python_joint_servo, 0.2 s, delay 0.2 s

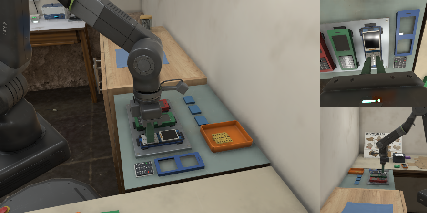R joints 50 33 94 0 53 -17, 298 -387 32, 0 0 -100, -54 -84 0, 14. Torso joints 322. Camera -47 -774 469, 59 59 -55, 70 -71 -1
arm.servo_j([0.875, 0.570, 1.642, -0.002, 0.927, -0.299])
arm.gripper.move(0.014)
torso.move(0.322)

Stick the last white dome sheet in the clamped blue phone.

arm.servo_j([0.914, 0.551, 1.625, -0.003, 0.962, -0.338])
